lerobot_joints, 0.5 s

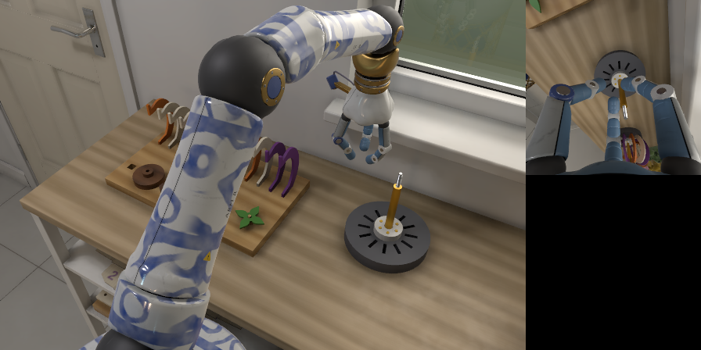R joints -5 40 -15 69 10 72 41, 621 -36 214, 1 -1 -100, 64 -77 1, 25, tips 0 -20 146, 18 10 146, -18 11 147. Torso joints 573. Base. Camera -81 -254 816, 62 39 -68, 52 -85 -2
{"j1.pos": -5.3, "j2.pos": 39.8, "j3.pos": -15.2, "j4.pos": 69.2, "j5.pos": 9.8, "j6.pos": 71.5, "j7.pos": 40.6, "grip.pos": 17, "thumb_x.pos": 0.0, "thumb_y.pos": -20.4, "thumb_z.pos": 146.5, "index_x.pos": 17.8, "index_y.pos": 9.9, "index_z.pos": 146.2, "middle_x.pos": -17.5, "middle_y.pos": 10.6, "middle_z.pos": 146.8, "t1.pos": 572.7, "forward.pos": 0.0, "left.pos": 0.0, "turn_left.pos": 0.0}

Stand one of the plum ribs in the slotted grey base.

{"j1.pos": -4.9, "j2.pos": 39.9, "j3.pos": -3.9, "j4.pos": 69.5, "j5.pos": 2.2, "j6.pos": 69.8, "j7.pos": 0.9, "grip.pos": 18, "thumb_x.pos": 0.0, "thumb_y.pos": -19.9, "thumb_z.pos": 146.4, "index_x.pos": 17.9, "index_y.pos": 10.0, "index_z.pos": 146.2, "middle_x.pos": -17.5, "middle_y.pos": 10.5, "middle_z.pos": 146.8, "t1.pos": 572.7, "forward.pos": 0.0, "left.pos": 0.0, "turn_left.pos": 0.0}
